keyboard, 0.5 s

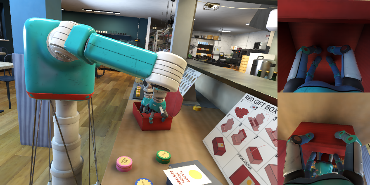R 124 345 841, 5 89 45, -86 -19 47, 78, tips 0 -42 123, 45 0 123, 0 49 123, -41 0 123. L 91 408 982, 2 100 3, 51 -3 86, 25, tips 0 21 120, 17 0 119, 0 -17 119, -17 0 119. Base. Camera 1180, 3 26 97, 100 -10 0

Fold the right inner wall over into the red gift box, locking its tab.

R> a6 f25 s2 k12 e2 l8 x7 thumb 0 -2 0 middle 0 -6 0 ring 7 0 0 L> z13
